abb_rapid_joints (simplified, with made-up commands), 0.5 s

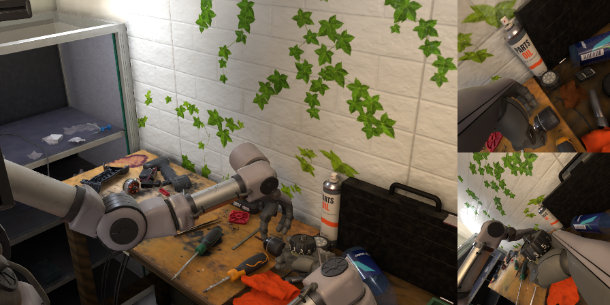R joints 31 -2 78 73 -85 22, 568 -3 854, -47 87 -15, 88 44 -15, 0, tips 28 64 100, 26 108 122, 5 49 116, -11 54 122, -40 102 103. L joints 46 -11 53 -16 -75 20, 687 181 762, -18 -4 -98, -96 -21 18, 49, tips 15 -15 124, 23 -79 125, 5 -79 125, -11 -40 66, -27 -37 60. Torso joints 328. Base. Camera 97 -654 1462, 44 79 -43, 86 -50 -3
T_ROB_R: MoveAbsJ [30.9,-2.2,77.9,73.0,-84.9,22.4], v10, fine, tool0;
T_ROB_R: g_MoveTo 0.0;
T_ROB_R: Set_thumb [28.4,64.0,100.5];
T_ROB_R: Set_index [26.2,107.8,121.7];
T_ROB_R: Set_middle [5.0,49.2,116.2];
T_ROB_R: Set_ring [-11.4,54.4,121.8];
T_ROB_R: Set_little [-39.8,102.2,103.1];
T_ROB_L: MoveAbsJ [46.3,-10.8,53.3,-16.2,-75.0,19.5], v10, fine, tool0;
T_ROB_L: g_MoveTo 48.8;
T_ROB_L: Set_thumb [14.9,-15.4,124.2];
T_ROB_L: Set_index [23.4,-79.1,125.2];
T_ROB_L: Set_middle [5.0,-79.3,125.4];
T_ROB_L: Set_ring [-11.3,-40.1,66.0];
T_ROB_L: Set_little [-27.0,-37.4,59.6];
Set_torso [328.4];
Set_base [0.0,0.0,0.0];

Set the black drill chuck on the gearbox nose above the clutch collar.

T_ROB_R: MoveAbsJ [30.9,-2.2,78.0,72.8,-84.9,22.4], v10, fine, tool0;
T_ROB_R: Set_thumb [28.6,83.8,73.7];
T_ROB_R: Set_index [26.1,107.8,121.7];
T_ROB_R: Set_middle [5.0,43.5,113.8];
T_ROB_R: Set_ring [-11.4,54.3,121.8];
T_ROB_R: Set_little [-39.7,101.7,103.7];
T_ROB_L: MoveAbsJ [42.8,-11.6,51.7,-18.9,-67.7,21.3], v80, fine, tool0;
T_ROB_L: g_MoveTo 48.3;
T_ROB_L: Set_thumb [14.8,-15.3,124.2];
T_ROB_L: Set_index [23.4,-78.5,125.2];
T_ROB_L: Set_middle [5.0,-78.8,125.5];
T_ROB_L: Set_ring [-11.3,-40.2,65.8];
T_ROB_L: Set_little [-27.0,-37.9,59.9];
